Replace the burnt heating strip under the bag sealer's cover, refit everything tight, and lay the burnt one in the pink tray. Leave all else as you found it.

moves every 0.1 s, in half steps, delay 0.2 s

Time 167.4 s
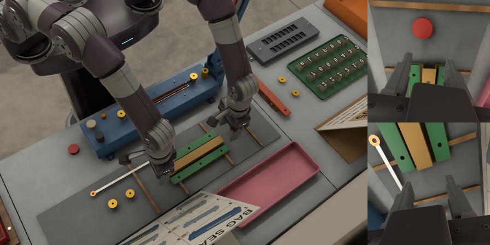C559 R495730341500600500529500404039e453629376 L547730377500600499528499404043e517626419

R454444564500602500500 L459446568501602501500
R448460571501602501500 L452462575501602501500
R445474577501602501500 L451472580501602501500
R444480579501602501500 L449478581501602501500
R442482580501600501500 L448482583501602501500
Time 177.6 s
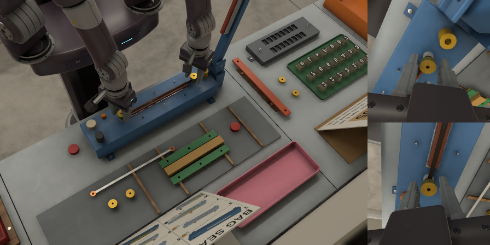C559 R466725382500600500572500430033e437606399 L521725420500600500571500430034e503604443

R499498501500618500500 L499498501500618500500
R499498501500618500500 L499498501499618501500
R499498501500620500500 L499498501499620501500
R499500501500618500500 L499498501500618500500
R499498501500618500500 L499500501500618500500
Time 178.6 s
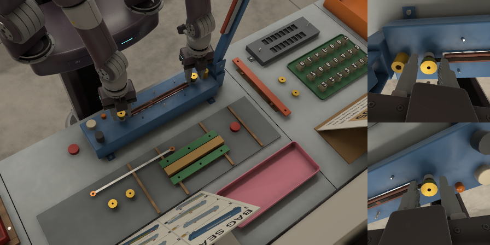C559 R466725382500600500401500486033e438606398 L521725420500600500401500487034e503604442

R499498501500570500500 L499498499500570500500
hold
hold
R499500501500490500500 L499498499500492500500
R499498501500450500500 L499498499500450500500
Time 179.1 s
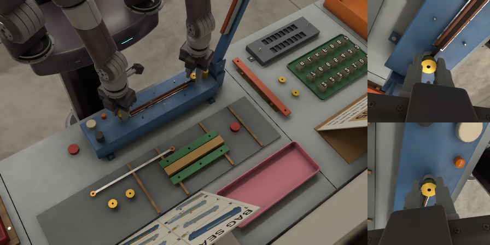C559 R466725382500600501412500548022e438606398 L521725421500600500413500549023e503604442

R499498501500406500500 L499498499501404499500
R499498501500384500500 L499498499501384499500
R499498501500382500500 L500498500501380499500
R499498501500382500500 L500498500500378497500
R497498503501380499500 L500498500500378497500
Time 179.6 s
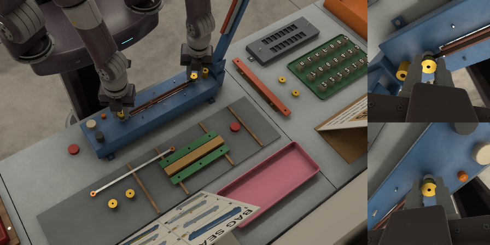C559 R466725382500600500402500481022e438606398 L521725421500600501401500483023e503604442

R497498503501380499500 L500498500500378497500
R497498503500380500500 L500498500501380499500
R496498502500382500500 L500498500501380499500
R496498502501382501500 L500498500501380499500
R497498500501382501500 L500498500501380499500
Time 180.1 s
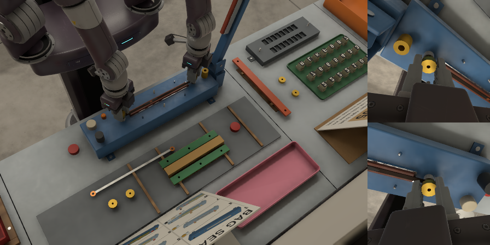C559 R466725383500600500474500403022e438606399 L521725421499600500473500404023e503604443

R497498500501380501500 L500498500503380497500
R497498500500382500500 L500498500504382498500
R497498500501380501500 L499498501501380499500
R497498500501382501500 L499498501501380499500
R497498500500382500500 L499498501501382499500
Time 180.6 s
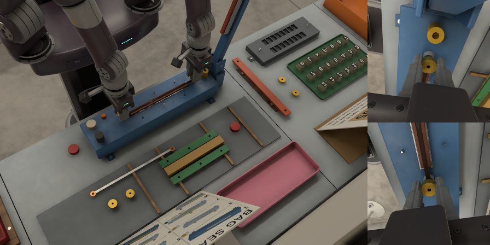C559 R466725383500600500575500434022e438606399 L521725420500600499574500433023e503604442

R497498500500380500500 L499498501501382499500
R497498500500388500500 L499498501501388499500
R499498499500430500500 L499498501503430500500
L499498501503474500500
hold
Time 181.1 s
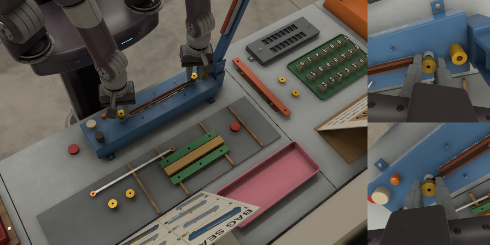C559 R466725383500600500595500531022e438606399 L521725420500600499595500531023e503604442

L499498501500500500500
hold
hold
R499498501500500500500
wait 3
R497498500500550500511 L499498501500550500511
R499498499500600500500 L499498501500600500500
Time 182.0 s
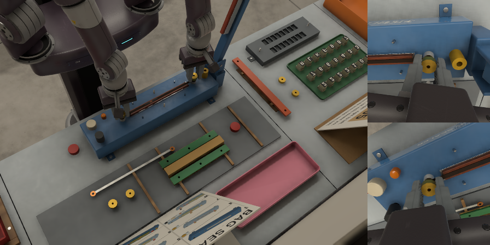C559 R466725383500600499593500536022e438606399 L521725420500600500594500535023e503604442

R499498499500620500500 L499498501500618500500
R499500501500618500500 L497498500499618501500
R499500501500618500500 L497498500499618501500
R499498501500618500500 L499498501499618501500
R499498501500618500500 L499498501500618500500
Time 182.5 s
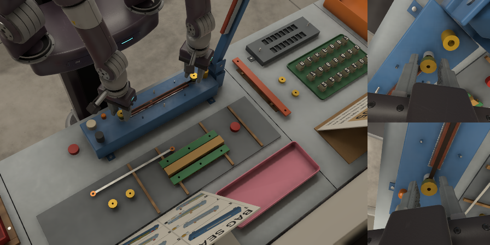C559 R466725382500600500579500439033e438606398 L521725420500600500579500438034e503604442

R499498501500618500500 L499500501500618500500
R497500500500620500500 L499500501499618501500
R497500500500620500500 L499498501499620501500
R499498501500618500500 L500498500500618500500
R499498501500618500500 L499498501500618500500
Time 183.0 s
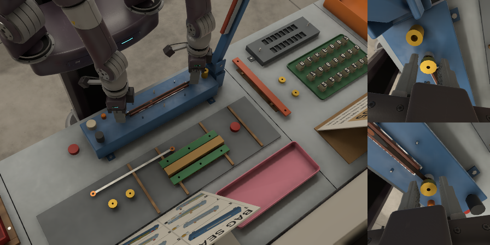C559 R466725382500600500479500402033e438606398 L521725421500600500479500402034e503604442

R499498501500618500500 L499498501499620501500
R499498501499620501500 L499498501499620501500
R499498501499618501500 L497498500500618500500
R499498501500618500500 L497498500500618500500
R499500501499618499500 L499498501500618500500
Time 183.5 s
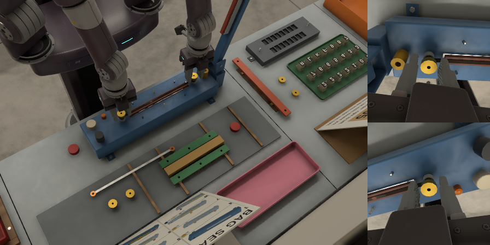C559 R466725382499600500403499475033e438606398 L521725420500600500403500476034e503604442

R499500501499610499466 L499498501499610501466
R499498501500570500500 L499498501499570501500
L499498501500526500500
hold
R499498501500492500500 L500498500499490499500
